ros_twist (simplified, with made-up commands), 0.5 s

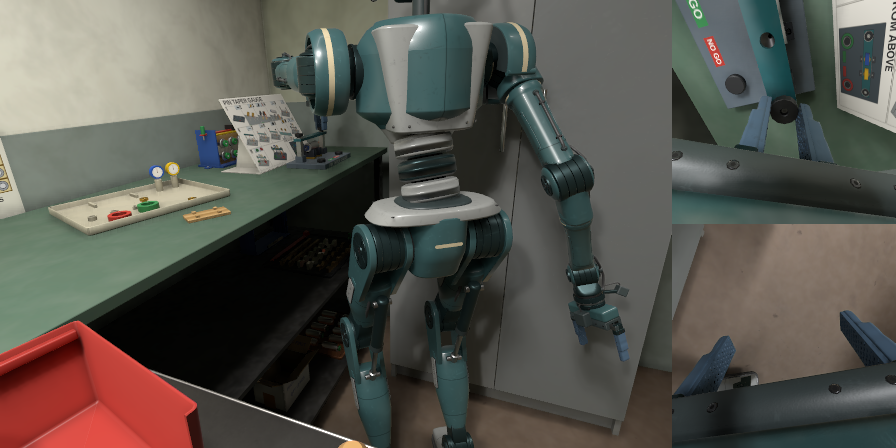R -155 -444 494, -27 -21 -94, -96 -5 29, 110. L 626 143 1027, 0 1 -100, 88 48 0, 27. Base. Camera -870 368 1181, 93 -16 -34, -19 -98 -5

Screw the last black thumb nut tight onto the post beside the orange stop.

right_twist: {linear: {x: 0.000, y: 0.000, z: 0.000}, angular: {x: 0.00, y: 0.00, z: 0.00}}
right_gripper: {position: 0.110}
left_twist: {linear: {x: 0.000, y: 0.000, z: -0.002}, angular: {x: 0.00, y: 0.00, z: -0.20}}
left_gripper: {position: 0.018}
cmd_vel: {linear: {x: 0.000, y: 0.000}, angular: {z: 0.000}}
